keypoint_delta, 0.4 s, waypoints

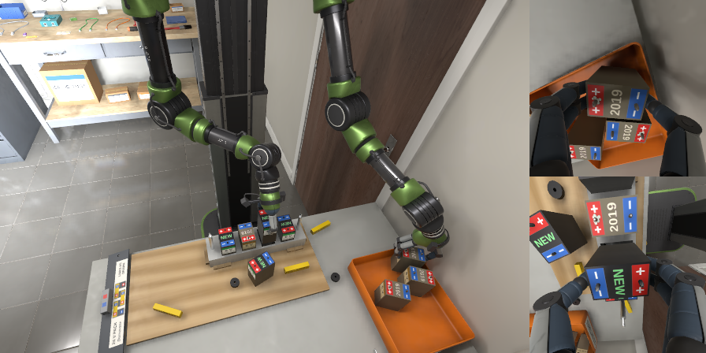R 42 746 499, -1 100 0, -26 0 96, 63, tips 0 -39 145, 12 41 147, -12 41 147. L 513 798 416, -1 100 0, 97 1 -25, 63, tips 0 38 145, 12 -41 147, -12 -41 147. Base. Camera 901, 3 73 68, 100 -4 0

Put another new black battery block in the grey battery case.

R499498501496499513504499485t500545481i500461489m500461489 L498516501488500502516501494t500456481i500539489m500539489 B500500500
